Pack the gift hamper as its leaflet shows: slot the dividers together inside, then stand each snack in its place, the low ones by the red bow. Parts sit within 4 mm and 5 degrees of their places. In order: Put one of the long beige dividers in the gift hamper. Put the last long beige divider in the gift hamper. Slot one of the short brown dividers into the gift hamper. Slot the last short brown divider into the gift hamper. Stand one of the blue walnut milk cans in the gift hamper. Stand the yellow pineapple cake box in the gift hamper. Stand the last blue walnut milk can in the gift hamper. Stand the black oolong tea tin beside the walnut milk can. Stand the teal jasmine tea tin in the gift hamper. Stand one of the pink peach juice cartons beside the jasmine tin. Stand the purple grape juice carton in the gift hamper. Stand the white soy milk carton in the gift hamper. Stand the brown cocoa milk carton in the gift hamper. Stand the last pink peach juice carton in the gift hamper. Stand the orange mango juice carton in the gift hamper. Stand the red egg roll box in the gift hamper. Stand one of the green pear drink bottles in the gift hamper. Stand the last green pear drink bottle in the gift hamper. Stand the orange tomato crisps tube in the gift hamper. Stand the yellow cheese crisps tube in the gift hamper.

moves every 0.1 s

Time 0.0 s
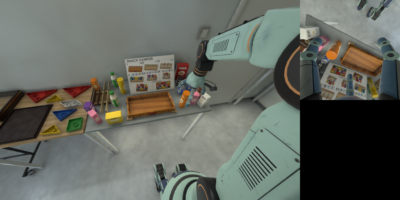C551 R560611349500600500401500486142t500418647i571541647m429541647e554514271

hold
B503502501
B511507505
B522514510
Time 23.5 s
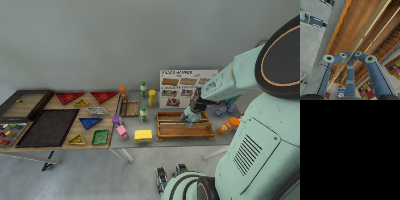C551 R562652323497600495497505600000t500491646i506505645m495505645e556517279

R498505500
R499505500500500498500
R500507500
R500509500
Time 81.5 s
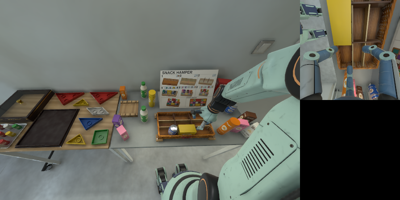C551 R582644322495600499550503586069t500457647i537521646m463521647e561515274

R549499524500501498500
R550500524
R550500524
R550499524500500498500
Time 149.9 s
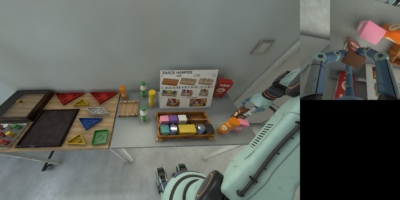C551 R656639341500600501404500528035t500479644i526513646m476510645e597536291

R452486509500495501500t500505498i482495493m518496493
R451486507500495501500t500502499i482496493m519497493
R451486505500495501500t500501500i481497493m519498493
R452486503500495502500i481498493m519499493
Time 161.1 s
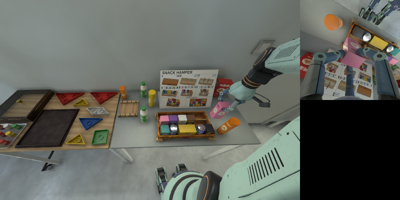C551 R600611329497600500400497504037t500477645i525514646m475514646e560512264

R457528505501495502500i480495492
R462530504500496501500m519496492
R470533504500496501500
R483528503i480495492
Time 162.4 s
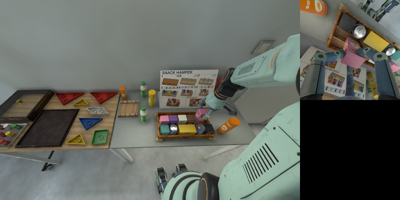C551 R584629331496600500400496497038t500477645i525514646m475514646e559513269

R500501498i480497492
R500502496500499501500
R501502497
R502503498t500502499
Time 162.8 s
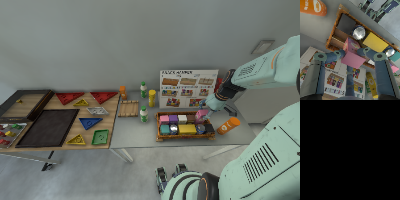C551 R585630330495600500400495497038t500477645i525515646m475514646e559513269

R501506499
R500509500
R500511500
R500513500
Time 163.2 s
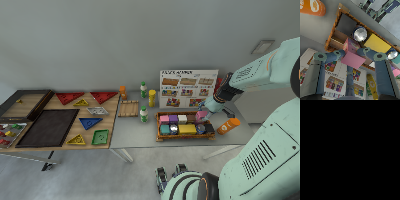C551 R585635330495600500400495497038t500477645i525515646m475514646e560514271

R500516500
R499518500
R499517500
R499514500
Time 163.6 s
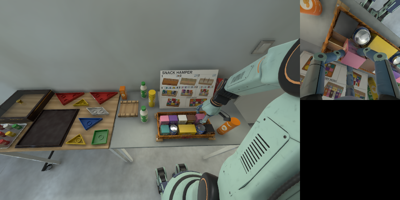C551 R585643330495600500400495497038t500477645i525515646m475514646e562516276

R500509500
R500504500
hold
hold
R500500500i486495495m514495495
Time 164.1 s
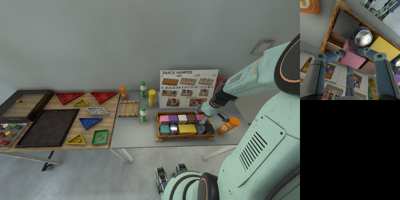C551 R585645330495600500400495497038t500477645i525515646m475514646e563517278

Rt500501500i495499499m505499499
Rt500499500i501501500m499501500
Rt500497500i503502500m498502500
Rt500495500i504503500m496503500
Rt500489501i507504500m493505500
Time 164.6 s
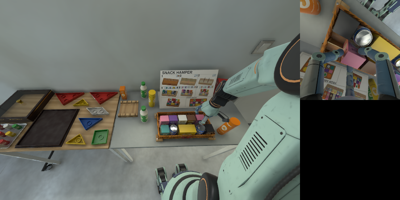C551 R585645330495600500400495497046t500473645i528517647m471516646e563517278

Ri504503500
Rt500493501i502501500m498502500
Rm501500500
hold
Rt500499500
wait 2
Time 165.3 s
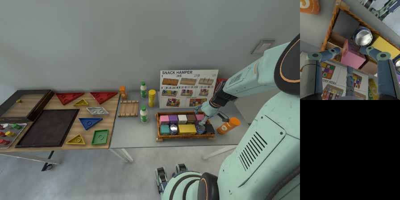C551 R585645330495600500400495497057t500464647i532518647m468519646e563517278

R499487500
R496474502500501500500
R482474508501506500500
R466481516502511500500
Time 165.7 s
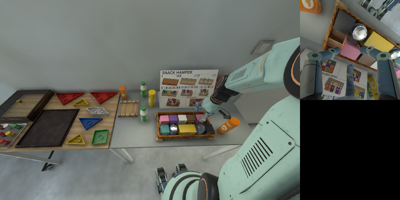C551 R581637331495600501400495501057t500463647i532518647m468519646e560515273

R458488521502513500500
R456494521502514500500
R456496521503515501500
R455496522503515501500
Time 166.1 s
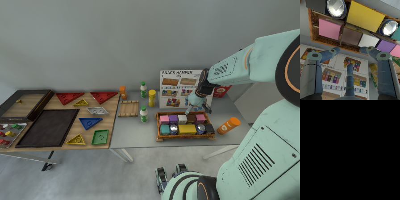C551 R562633340497600506402496522057t500463647i532518647m468519646e555514272

R455496522503514501500
R455496521503514502500
R455496521504514502500
R455496522504515502500
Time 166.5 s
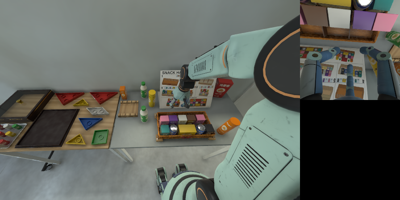C551 R543631350498599511409493542057t500463647i532518647m468519646e551515275

R454496522503515503500
R455496521503514503500
R456496521503514502500
R456496521503514502500
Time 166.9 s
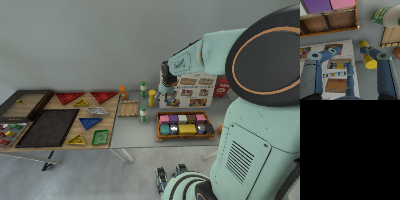C551 R523629359498599515421489561057t500463647i532518647m468519646e545519281

R456497521504514503500
R455498521504514503500
R456499521503514503500
R456501521503514504500
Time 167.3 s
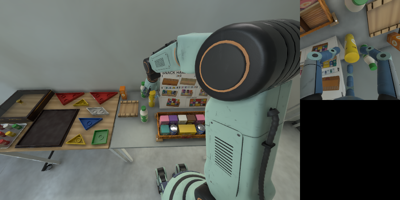C551 R503628368499598520437484576057t500463647i532518647m468519646e537524288

R455503522504514504500
R457503521504514504500
R457503520504514504500
R456504521503514504500
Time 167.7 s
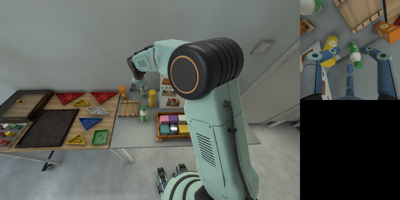C551 R483629378499597525456477587057t500463647i532518647m468519646e526533296

R456504521503514504500
R456504521504513504500
R456504521504513504500
R457504520504513504500
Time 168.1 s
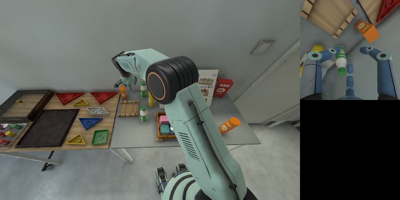C551 R464630387500596529476472593057t500463647i532518647m468519646e514547303

R458504520504513505500
R460505519504512505500
R472509514503509503500
R484513508502505502500
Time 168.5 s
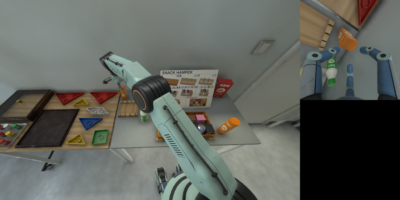C551 R448633395500594533495467594057t500463647i532518647m468519646e503566308

R494509504
hold
hold
R501507500501499500500
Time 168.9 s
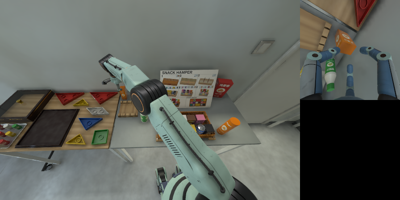C551 R446635396500594534497466594057t500463647i532518647m468519646e501569308

R502516499501498500500
R502520499
R501521499
R500520500
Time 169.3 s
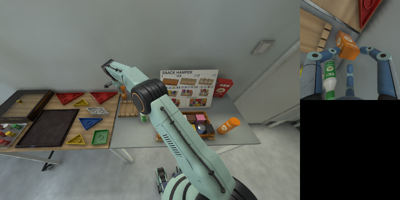C551 R446643395499594535495465594057t500463647i532518647m468519646e502568308

R500516500
R500508500
R500502500
hold
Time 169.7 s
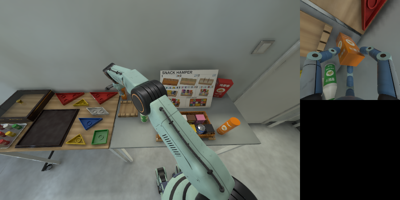C551 R446648396499594535495465594057t500463647i532518647m468519646e501570309

hold
Rt500505500i496497500m504498500
hold
Rt500505500i496498500m504498500
Rt500499500i499500500m504498500
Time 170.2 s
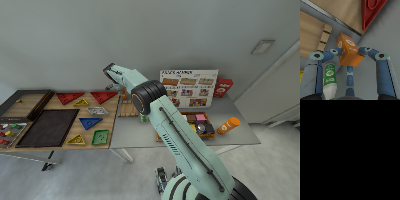C551 R446648395499594535495465594049t500467647i529516647m472517646e501570309

Rt500499500m504498500
Rm504498500
Rm504498500
Rm504497500
Rt500503499i496498499m502498499
Rt500508498i489494497m508495497
Rt500513496i483491494m514492494
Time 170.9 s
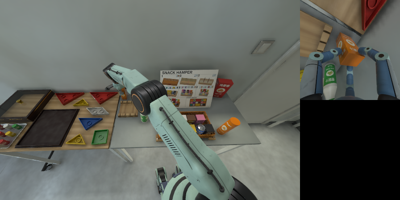C551 R446648395499594535495465594044t500468646i528515647m476513646e501570309

Rt500513496i482491493m516491493
R501498500
R503487499500499500500m516493493
R507474497500498500500
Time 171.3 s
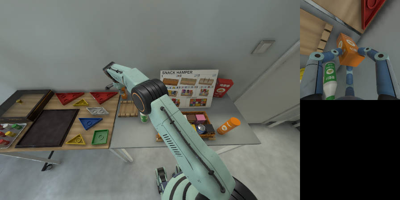C551 R447644395499594535494465594043t500469646i527515646m477512646e502568308

R519466492499495500500
R531464487498491499500
R537463485498489499500
R538465484497489499500
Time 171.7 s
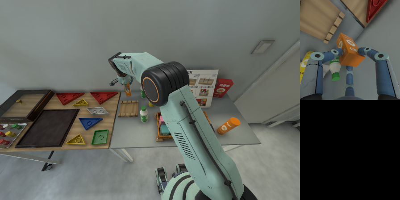C551 R461629390495594533481467593042t500470646i527515646m477512646e512549304

R538465484497489499500
R538465484498489499500
R538465484498490499500
R538465484497490499500
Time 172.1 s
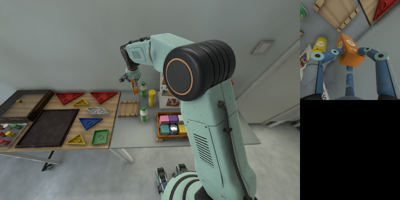C551 R477614382491595529466470589042t500470646i527515646m477512646e525533295

R539465485498489499500
R538467485498488499500m516494493
R541473483498488500500
R543482482498488500500
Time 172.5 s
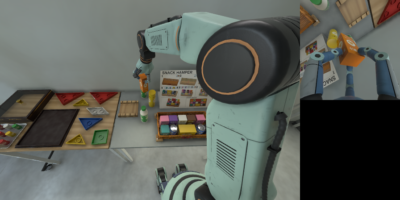C551 R495602375486596525450471582042t500470646i527515646m477512646e537522285

R546489481498487500500
R546496481498487500500
R546500481499487500500
R547502481499486500500m517495493
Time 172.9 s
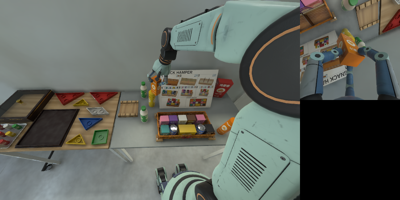C551 R515601367481596520435472571042t500470646i527515646m477512646e547516275

R547503481499486500500
R546504481499487500500
R546505481499487500500
R547505481500486500500
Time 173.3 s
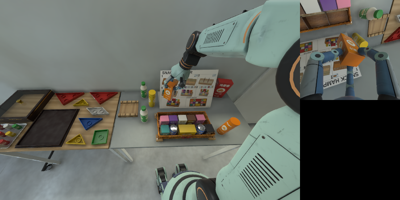C551 R535603358476596515422471556042t500470646i528515646m477513646e552513268

R546504481500487501500i482493493
R547505480500487501500
R547505481500486501500
R546505481500486501500
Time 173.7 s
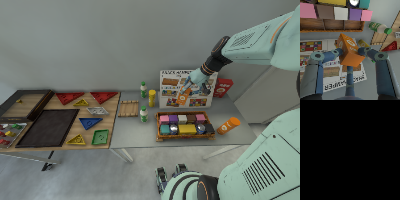C551 R556605350470595511413468538042t500470646i528515646m477513646e555512266

R546505480500487501500
R546505480501487501500
R547505480501487502500
R547505481501486502500
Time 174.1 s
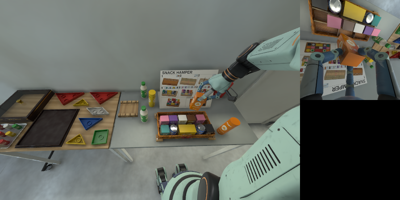C551 R576607341465593507409464520042t500470646i528515646m477513646e560513267

R547505481501486502500
R545507481501487502500
R543513482501488502500
R539520484501489502500
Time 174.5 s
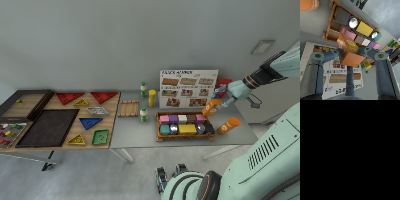C551 R595612333460592502408460501042t500470646i528515646m477513646e568515273

R524534490500493501500i481494493m517495493
R509543496
R502537499
R500524500
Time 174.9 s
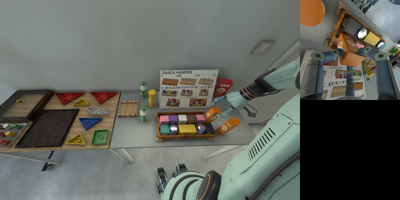C551 R600628331460591500409460497042t500471646i527516646m477513646e576520280

R499512500
R499504500
hold
hold
R501500500
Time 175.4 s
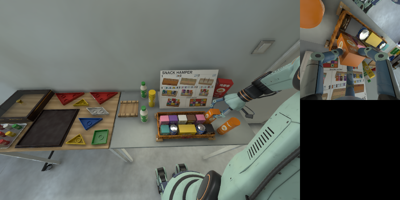C551 R600630331460592500408460498042t500471646i527516646m477513646e577521281

hold
R500499500
hold
hold
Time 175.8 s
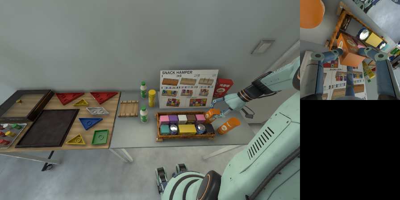C551 R600630331460592500408460498042t500471646i527516646m477513646e577521281

hold
R495500499500498497500t500509497m518496493
R491502499500497493500
R491503499500498494500
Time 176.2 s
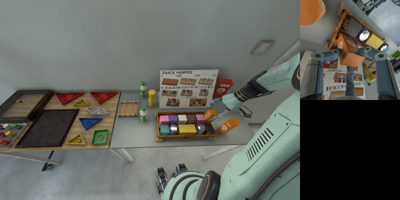C551 R597631331466594499406466495042t500471646i527516646m477513646e574520280

R495504499500499497500
R499507499
R501510500
R500511500
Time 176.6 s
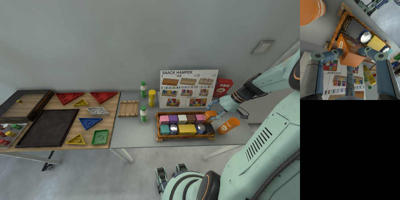C551 R597635331467594499406467495042t500471646i527516646m477513646e574520281

R499512500
R500515500
R500518500
R501518500
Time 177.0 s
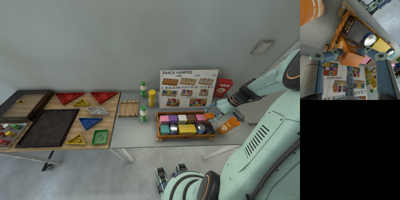C551 R597642331467594499406467495042t500471646i527516646m477513646e576522284

R501514499
R500509500
R500505500
hold
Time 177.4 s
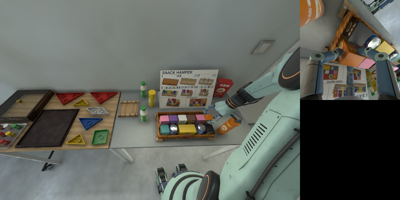C551 R597646331467594499406467495042t500471646i527516646m477514646e578524287

hold
R500500500t500506498i486495495m513496495
Rt500502500i495498499m505499499
Rt500499500i501500500m499501500
Rt500497500i503501500m498501500
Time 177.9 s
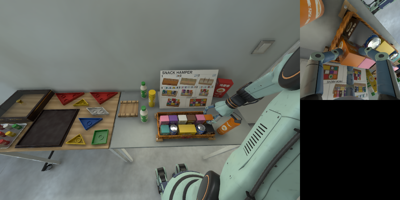C551 R597646331467595499406467495044t500470646i528517647m476514646e578524287

Rt500495500i504502500m496502500
Rt500487501i511506500m486508500
Ri508505500
Rt500492500i505503500m491505500
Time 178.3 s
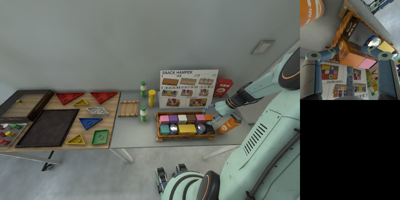C551 R597646331467595499406467495066t500459647i537521647m465520647e578524287

hold
hold
hold
hold
R500488500
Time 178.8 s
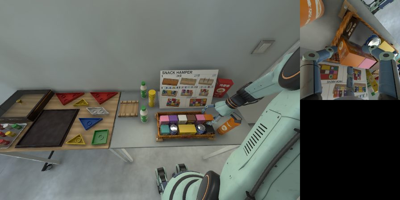C551 R597645331467594499406467495071t500456646i538522647m463522647e578524287

R501476501501500499500
R507470509501501497500
R514470518501502495500
R522479528501503494500
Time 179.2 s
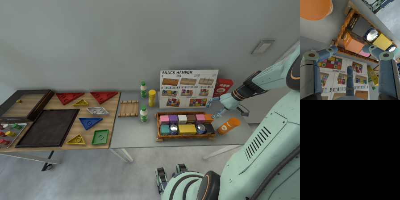C551 R602632337473596502404473496071t500456646i538522647m463522647e574521282

R527488535501503492500
R529492538502503491500
R530492538503504490500
R530492537503504490500
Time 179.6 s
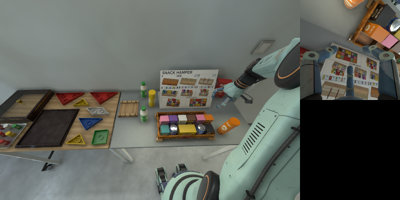C551 R615629353486599505401486501071t500456646i538522647m463522647e578525288

R529492538503504490500
R530493539504504490500
R530493539504504490500
R529492537504504490500
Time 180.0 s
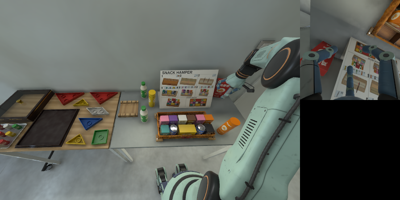C551 R628625370501600510400500506071t500456646i538522647m463522647e582532296

R529492537504504490500
R530493538504503490500
R530493539504503491500
R529493538504504491500
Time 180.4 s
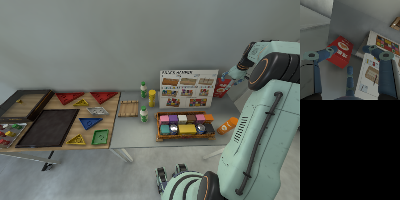C551 R641621387515598514402513512071t500456646i538522647m463522647e587543305

R529493537505504490500
R528494536505503490500
R526496533504503491500
R519504523503502494500
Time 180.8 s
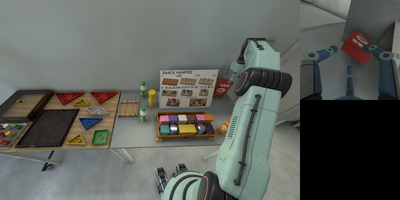C551 R653619402528594518405525518071t500456646i538522647m463522647e593560314

R510510513502501497500
R504508506
R501503502501500499500
R501501501
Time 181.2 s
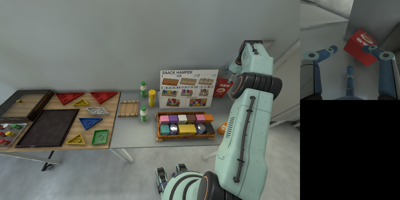C551 R655622404530593520405526519071t500456646i538522647m463522647e594566316

hold
hold
hold
R500509500
R500517500
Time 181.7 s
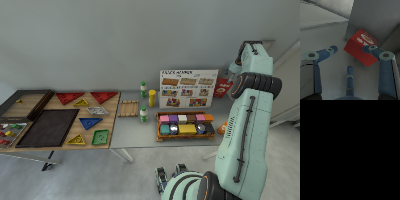C551 R655623405530593520405526519071t500456646i538522647m463522647e594566317

R500521500
R499523500
R499521500
R500517500
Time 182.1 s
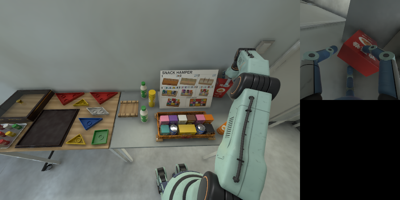C551 R655633405530593520405526518071t500456646i538522647m463522647e594567317

R500510500500501500500
hold
hold
hold
Rt500505500i496497500m504497500
